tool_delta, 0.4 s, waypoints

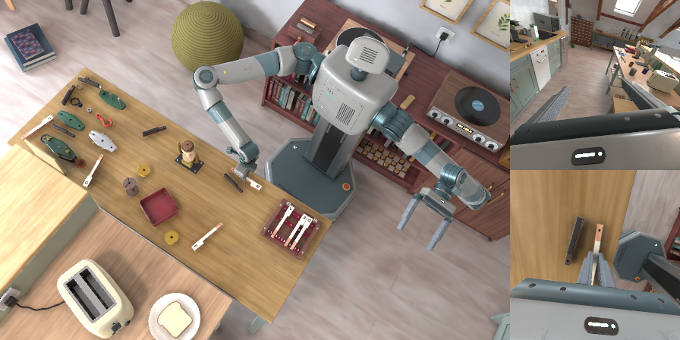R 115 1923 843, 0 100 0, 54 0 84, 11. L 687 1495 448, -51 32 -80, -85 -35 40, 128. Base. Camera 1945, 8 91 41, 100 -8 0

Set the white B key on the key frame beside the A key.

R498499481500500499489 L500500500500500500500 B500500500
